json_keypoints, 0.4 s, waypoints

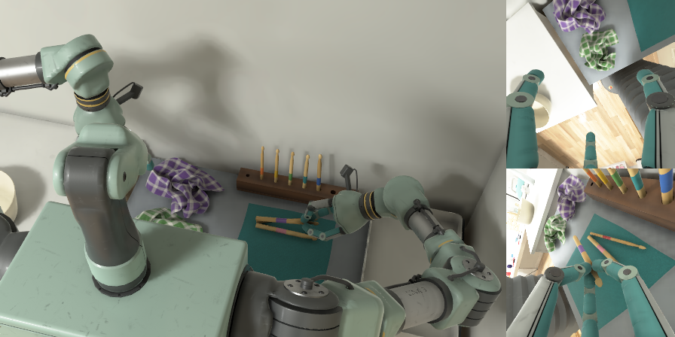R 505 -176 86, 1 79 -62, -1 -62 -79, 5, tips 0 -7 145, 11 5 146, -11 4 146. L 397 217 317, 0 0 -100, 0 -100 0, 142, tips 0 82 147, 71 -41 147, -71 -41 147. Camera -302 -239 1205, 63 15 -76, 24 -97 0
{"right": {"points": [502.8, -270.5, 160.1, 504.6, -168.3, 95.9, 504.4, -183.6, 76.4], "thumb": [0.0, -7.3, 145.1], "index": [11.2, 4.8, 146.2], "middle": [-10.8, 4.4, 146.0]}, "left": {"points": [397.2, 217.5, 436.9, 397.0, 136.3, 317.0, 396.9, 298.4, 316.9], "thumb": [0.0, 82.0, 146.6], "index": [71.1, -41.0, 146.5], "middle": [-71.1, -41.0, 146.5]}}

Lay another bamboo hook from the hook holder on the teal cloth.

{"right": {"points": [502.6, -269.8, 147.4, 504.4, -169.2, 81.3, 504.3, -181.5, 65.6], "thumb": [0.0, -5.7, 144.3], "index": [1.3, 2.0, 141.4], "middle": [-0.8, 0.9, 141.1]}, "left": {"points": [397.3, 217.7, 436.9, 397.1, 136.5, 317.0, 396.9, 298.6, 316.8]}}
